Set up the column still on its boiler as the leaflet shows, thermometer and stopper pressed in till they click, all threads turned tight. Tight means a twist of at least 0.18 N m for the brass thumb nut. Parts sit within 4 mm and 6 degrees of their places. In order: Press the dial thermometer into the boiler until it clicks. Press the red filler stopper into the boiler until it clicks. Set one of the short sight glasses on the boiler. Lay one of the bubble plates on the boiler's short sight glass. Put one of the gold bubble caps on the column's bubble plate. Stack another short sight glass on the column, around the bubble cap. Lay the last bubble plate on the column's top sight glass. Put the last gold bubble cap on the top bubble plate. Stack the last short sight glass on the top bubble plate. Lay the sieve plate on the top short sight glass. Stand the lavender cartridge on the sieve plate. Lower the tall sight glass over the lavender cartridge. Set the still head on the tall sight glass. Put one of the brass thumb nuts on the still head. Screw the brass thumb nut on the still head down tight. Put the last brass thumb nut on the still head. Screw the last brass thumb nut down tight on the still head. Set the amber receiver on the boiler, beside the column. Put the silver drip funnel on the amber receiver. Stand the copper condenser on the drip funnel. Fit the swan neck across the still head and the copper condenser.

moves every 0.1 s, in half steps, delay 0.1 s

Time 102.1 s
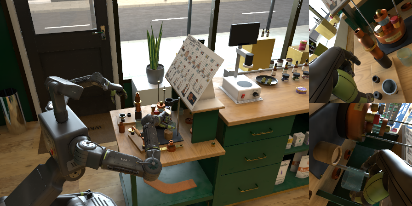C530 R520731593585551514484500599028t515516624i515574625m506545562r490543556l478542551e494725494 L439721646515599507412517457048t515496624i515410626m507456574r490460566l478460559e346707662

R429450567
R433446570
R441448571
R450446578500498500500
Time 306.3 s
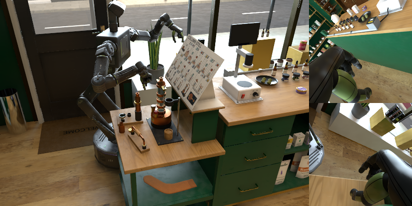C530 R480720693511599499516499599025t515519624i515575625m506544574r490540566l479539559e410686634 L548672808516599493410517541031t515485624i515422625m506457574r490460566l479461559e490680870

hold
Re502526511
Re504552524
Re506564532
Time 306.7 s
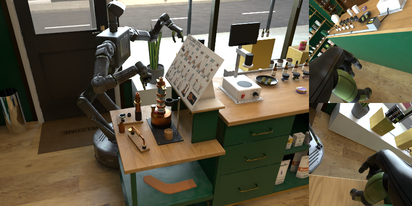C530 R480720693511599499516499599025t515519624i515575625m506544574r490540566l479539559e410692637 L548672808516599493410517541031t515485624i515422625m506457574r490460566l479461559e490680870

Re510566537
Re514566541
R498498501e519566547
Re522564552
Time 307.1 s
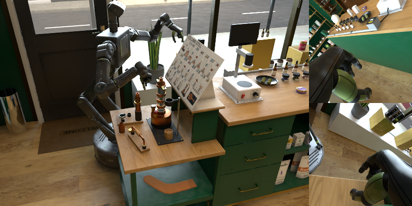C530 R480720693511599499516499599025t515519624i515575625m506544574r490540566l479539559e412702643 L548672808516598493410517541031t515485624i515422625m506457574r490460566l479461559e490680870

Re522554548
hold
hold
hold
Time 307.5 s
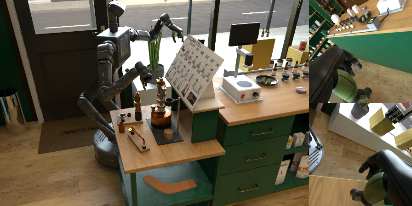C530 R480720693511599499516499599025t515519624i515575625m506544574r490540566l479539559e415713652 L548672808516599493410517541031t515485624i515422625m506457574r490460566l479461559e490680870

R507504493501510497500e488494493
R515510486502520496500e475488488
R520514480504528495500e471494495
R525516479503532493500
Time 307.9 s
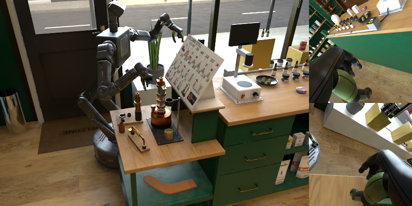C530 R483722690513599499528498596025t515519624i515575625m506544574r490540566l479539559e411711650 L548672808516599493410517541031t515485624i515422625m506457574r490460566l479461559e490680870

R527518480503534491500
R526518481503534491500
R525518479502534492500
R526518478500534493500
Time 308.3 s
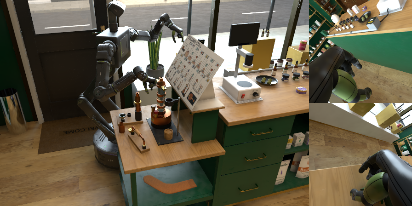C530 R490727685518598497551493586025t515519624i515575625m506544574r490540566l479539559e406715654 L548672808516599493410517541031t515485624i515422625m506457574r490460566l479461559e490680870

R527518480502534492500
R527518480502534492500
R527518480499534491500
R526518481499534491500
